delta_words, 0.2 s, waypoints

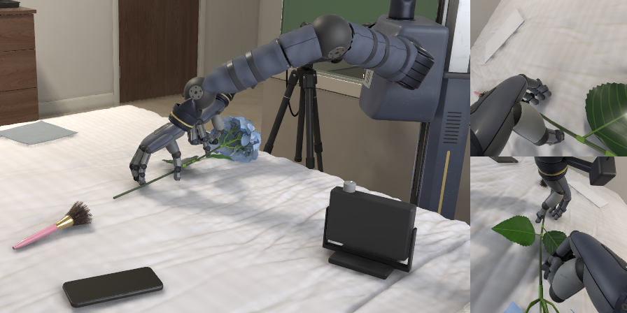R -47 510 1564, 11 96 -25, -77 -8 -63, 0, tips 21 44 80, 17 48 125, 6 43 74, -10 40 66, -23 39 60. L -154 529 1422, 8 100 -1, 99 -8 14, 66, tips 15 -6 125, 21 -87 126, 4 -87 125, -13 -85 122, -28 -86 109. Camera 547, 1 31 95, 100 -5 0

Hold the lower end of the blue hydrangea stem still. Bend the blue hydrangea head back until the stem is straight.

R left 4 up 12 away 3t501500500i500501500m500500500r500500500l500500500 L up 11 near 1 cw 3 open 14t500506499i500492499m500493500r500489499l500490497
